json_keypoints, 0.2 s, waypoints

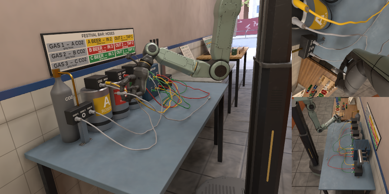R 519 295 1056, 34 93 -17, 0 -18 -98, 1, tips 23 42 128, 25 69 130, 8 54 75, -14 51 67. Base. Camera 130 1064 1309, 32 -90 -31, -95 -31 -9
{"arm": {"points": [478.4, 183.9, 1076.6, 518.9, 296.9, 1066.1, 518.8, 293.1, 1045.8], "thumb": [22.8, 41.8, 127.9], "index": [24.9, 69.2, 130.2], "middle": [8.2, 53.9, 75.3], "ring": [-13.6, 51.3, 67.1]}, "base": [0.0, 0.0, 0.000]}

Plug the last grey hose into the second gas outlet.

{"arm": {"points": [509.2, 217.5, 1073.9, 558.4, 325.6, 1053.6, 557.4, 320.6, 1034.3], "thumb": [25.8, 63.1, 115.6], "index": [28.5, 49.0, 117.6], "ring": [-13.6, 51.3, 67.0]}, "base": [-0.1, 0.0, 0.000]}
